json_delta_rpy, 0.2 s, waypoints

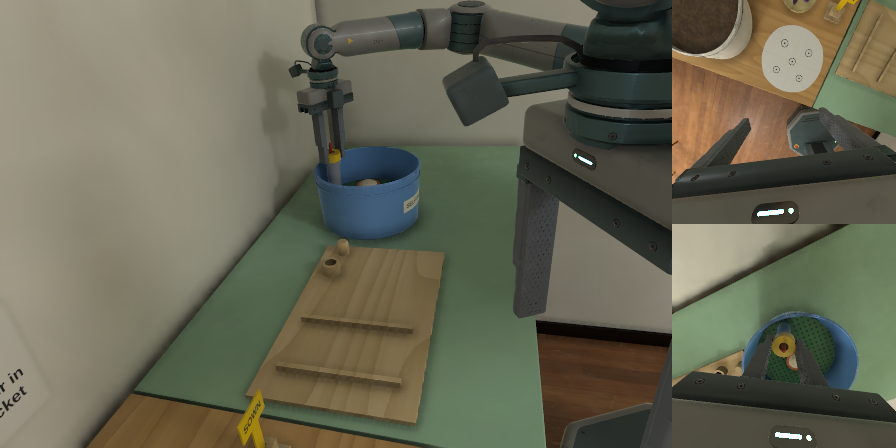R 577 -641 165, 0 0 -100, -87 -50 0, 40. L 557 241 316, 0 0 -100, 0 -100 0, 128. Base. Camera 749 455 574, -13 -87 -47, -97 20 -10

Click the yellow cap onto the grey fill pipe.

{"right": {"position": {"x": 0.5, "y": -1.2, "z": -9.9}, "rotation": {"roll": 0.0, "pitch": 0.1, "yaw": -0.1}, "grip": 0.23}, "left": {"position": {"x": 1.1, "y": -0.9, "z": -0.1}}, "base": {"forward": 0.3, "left": 0.1, "turn_left": 0.1}}
